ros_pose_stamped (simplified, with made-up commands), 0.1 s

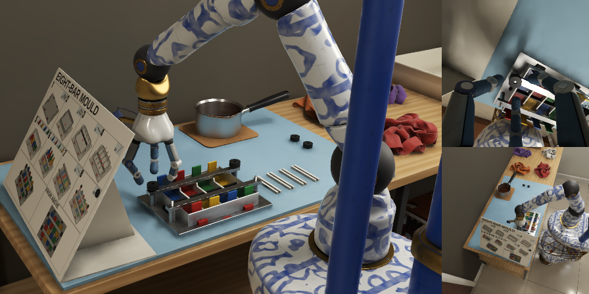R 442 212 93, 0 0 -100, -5 -100 0, 48, tips 0 -31 146, 29 16 146, -26 17 147. Base. Camera -595 789 701, 74 -53 -41, -57 -82 4
pose: {position: {x: 0.4420, y: 0.2118, z: 0.0931}, orientation: {x: 1.000, y: -0.023, z: 0.001, w: 0.002}}
gripper: {position: 0.0478}
thumb: {thumb_x: 0.0000, thumb_y: -0.0313, thumb_z: 0.1461}
index: {index_x: 0.0293, index_y: 0.0161, index_z: 0.1461}
middle: {middle_x: -0.0263, middle_y: 0.0166, middle_z: 0.1466}
base: {forward: 0.0000, left: 0.0000, turn_left: 0.000}

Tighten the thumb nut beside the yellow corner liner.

pose: {position: {x: 0.4415, y: 0.2039, z: 0.1118}, orientation: {x: 0.998, y: 0.056, z: 0.001, w: 0.002}}
gripper: {position: 0.0484}
thumb: {thumb_x: 0.0000, thumb_y: -0.0317, thumb_z: 0.1461}
index: {index_x: 0.0286, index_y: 0.0164, index_z: 0.1466}
middle: {middle_x: -0.0275, middle_y: 0.0166, middle_z: 0.1466}
base: {forward: 0.0000, left: -0.0001, turn_left: 0.000}
